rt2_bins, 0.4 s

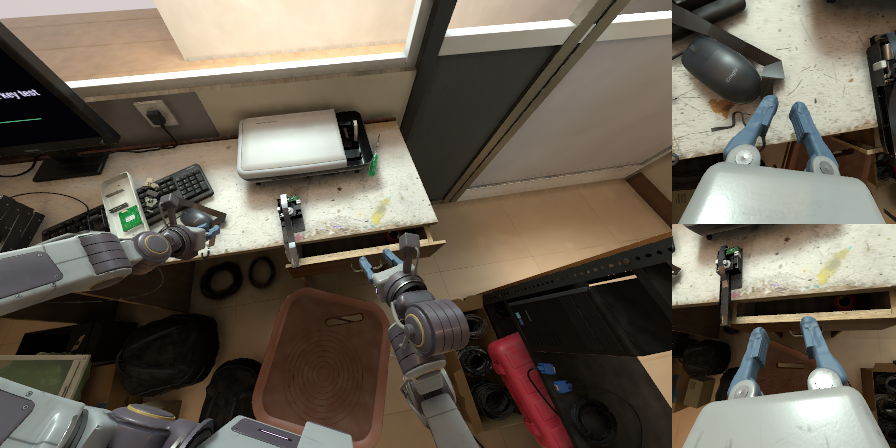R 381 -31 886, 63 43 -64, 56 -83 0, 36. L 387 391 808, 64 5 -77, 8 -100 0, 14. Base. Camera 222 15 1326, 45 11 -89, 24 -97 0

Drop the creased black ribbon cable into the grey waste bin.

0 130 120 131 130 127 129 127 123 134 121 128 128 143 205 128 128 128
